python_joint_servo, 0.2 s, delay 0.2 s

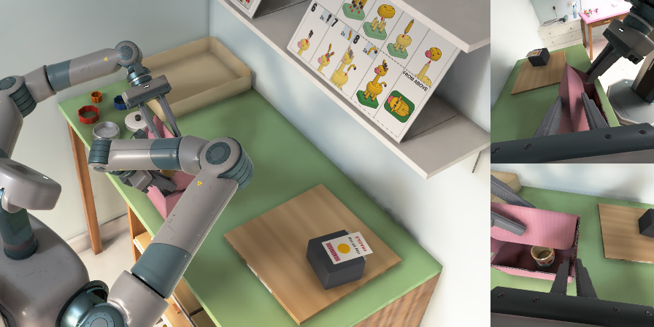R joints 113 -2 -100 117 -104 98 133, 533 70 147, 63 -17 -75, -28 -96 -1, 15. L joints 87 47 -72 85 -47 81 -69, 623 159 203, -18 -77 -61, -95 29 -9, 43. Torso joints 586. Base. Camera -326 -885 1497, 55 45 -70, 66 -75 4
right.servo_j([1.977, -0.034, -1.742, 2.034, -1.819, 1.715, 2.320])
right.gripper.move(0.015)
left.servo_j([1.525, 0.814, -1.262, 1.486, -0.818, 1.415, -1.203])
left.gripper.move(0.043)
torso.move(0.586)
base.move(0.000, 0.000, 0.000)

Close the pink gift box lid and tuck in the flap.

right.servo_j([2.090, 0.181, -1.724, 2.196, -1.770, 1.630, 2.291])
right.gripper.move(0.022)
left.servo_j([1.413, 0.958, -1.201, 1.726, -0.896, 1.184, -1.356])
